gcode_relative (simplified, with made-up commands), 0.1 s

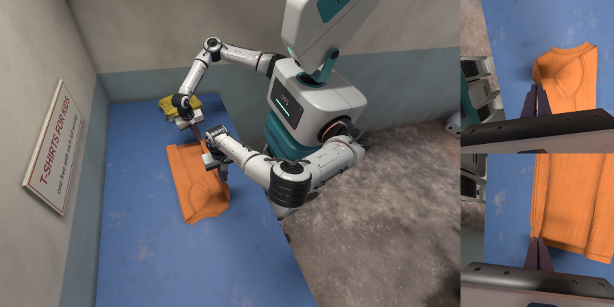R 412 -253 49, -29 -1 -96, 96 4 -29, 3. L 382 67 119, -14 0 -99, 99 4 -14, 4. Base. Camera 570 531 858, -26 -60 -76, -94 32 8

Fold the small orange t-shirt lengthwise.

T1 G91 G1 X3.8 Y0.3 Z0.6 A0.2 B1.1 C0.0 S5.7
T2 G91 G1 X10.8 Y0.4 Z0.6 A-0.1 B0.5 C0.0 S5.7
